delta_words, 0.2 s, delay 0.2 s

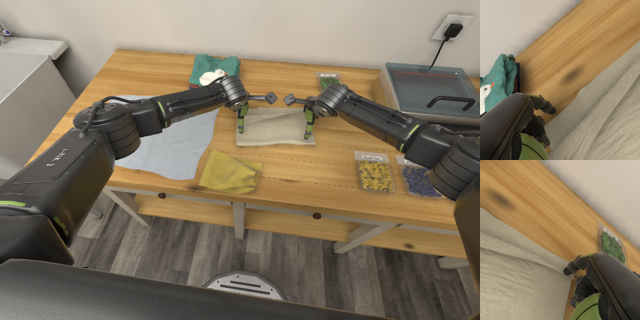R 227 574 530, 0 100 0, 13 0 99, 74, tips 16 -13 121, 16 108 121, 6 44 74, -10 40 66, -21 39 60. L 9 574 557, 1 100 0, -12 0 -99, 74, tips 17 12 121, 16 -109 121, 6 -44 74, -10 -40 66, -22 -39 60. Base. Head 8 56. Camera 1426, 0 84 55, 100 0 0

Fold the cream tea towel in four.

R up 1 away 5 tipaway 0 close 52t500539503i500460503m500500497r500500497l501500497 L up 1 away 5 tipaway 0 close 17t499490503i499518505m500500500l501500499 B500500500 E499500
